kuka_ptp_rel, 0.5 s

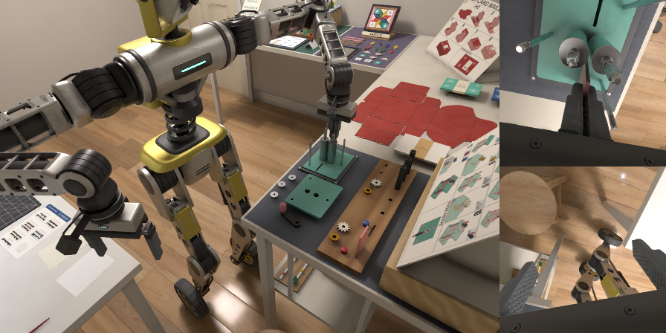R joints 134 92 -134 130 -91 91 -90, 300 -357 196, 0 0 -100, -79 -62 0, 110. L joints 97 85 -121 123 -103 70 137, 313 358 93, 0 0 -100, -99 -12 0, 3. Torso joints 454. Base. Camera 763 -420 715, -57 50 -65, 71 70 -8

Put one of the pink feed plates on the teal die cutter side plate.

L: PTP_REL {A1 -0.59, A2 -0.26, A3 -0.27, A4 -0.35, A5 -0.40, A6 -0.72, A7 0.07}
L: GRIP(20.0)
